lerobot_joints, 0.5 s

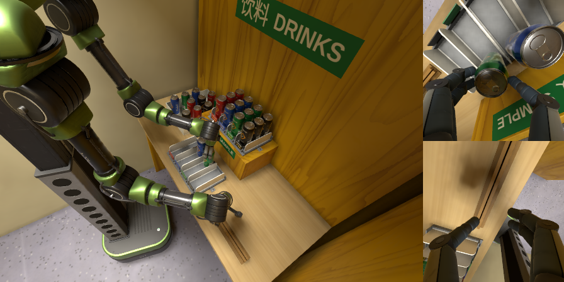R joints 31 3 94 38 -86 105, 474 -380 130, 0 0 -100, -71 -70 1, 49, tips 0 -33 145, 12 32 146, -12 33 146. L joints -38 24 68 -38 -96 -86, 527 -53 141, -3 -2 -100, 52 86 -3, 55, tips 0 35 145, 12 -38 147, -12 -36 147. Torso joints 831. Base. Camera 293 -662 1010, 23 60 -77, 96 -29 6
{"right_j1.pos": 31.1, "right_j2.pos": 2.7, "right_j3.pos": 94.4, "right_j4.pos": 38.3, "right_j5.pos": -86.5, "right_j6.pos": 105.4, "right_grip.pos": 39, "right_thumb_x.pos": 0.0, "right_thumb_y.pos": -33.4, "right_thumb_z.pos": 145.1, "right_index_x.pos": 11.5, "right_index_y.pos": 32.5, "right_index_z.pos": 146.2, "right_middle_x.pos": -11.5, "right_middle_y.pos": 32.6, "right_middle_z.pos": 146.2, "left_j1.pos": -38.4, "left_j2.pos": 23.6, "left_j3.pos": 68.2, "left_j4.pos": -38.0, "left_j5.pos": -96.4, "left_j6.pos": -85.8, "left_grip.pos": 44, "left_thumb_x.pos": 0.0, "left_thumb_y.pos": 35.3, "left_thumb_z.pos": 144.9, "left_index_x.pos": 11.5, "left_index_y.pos": -37.8, "left_index_z.pos": 147.0, "left_middle_x.pos": -11.5, "left_middle_y.pos": -36.2, "left_middle_z.pos": 147.1, "t1.pos": 830.6, "forward.pos": 0.0, "left.pos": 0.0, "turn_left.pos": 0.0}

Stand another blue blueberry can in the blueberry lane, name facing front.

{"right_j1.pos": 31.0, "right_j2.pos": 2.7, "right_j3.pos": 94.5, "right_j4.pos": 38.3, "right_j5.pos": -86.5, "right_j6.pos": 105.4, "right_grip.pos": 39, "right_thumb_x.pos": 0.0, "right_thumb_y.pos": -33.7, "right_thumb_z.pos": 145.2, "right_index_x.pos": 11.5, "right_index_y.pos": 32.7, "right_index_z.pos": 146.1, "right_middle_x.pos": -11.5, "right_middle_y.pos": 32.9, "right_middle_z.pos": 146.1, "left_j1.pos": -35.4, "left_j2.pos": 18.9, "left_j3.pos": 83.9, "left_j4.pos": -39.2, "left_j5.pos": -103.8, "left_j6.pos": -94.3, "left_grip.pos": 58, "left_thumb_x.pos": 0.0, "left_thumb_y.pos": 45.3, "left_thumb_z.pos": 144.9, "left_index_x.pos": 11.5, "left_index_y.pos": -44.8, "left_index_z.pos": 146.5, "left_middle_x.pos": -11.5, "left_middle_y.pos": -45.2, "left_middle_z.pos": 146.1, "t1.pos": 830.7, "forward.pos": 0.0, "left.pos": 0.1, "turn_left.pos": 0.0}
